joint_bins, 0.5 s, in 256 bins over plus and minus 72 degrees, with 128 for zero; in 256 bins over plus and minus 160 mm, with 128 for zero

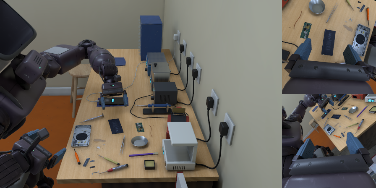R joints -4 60 73 144 -36 55 -25, 468 -311 207, 35 90 -25, 82 -43 -38, 94. L joints 105 89 -54 133 -83 44 -8, 649 118 97, 18 -70 -69, -97 -24 0, 94. Torso joints 18. Camera 724 -986 744, 4 88 -47, 100 -4 1

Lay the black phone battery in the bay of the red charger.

128 128 128 128 128 128 128 255 129 107 122 123 104 132 144 184 128
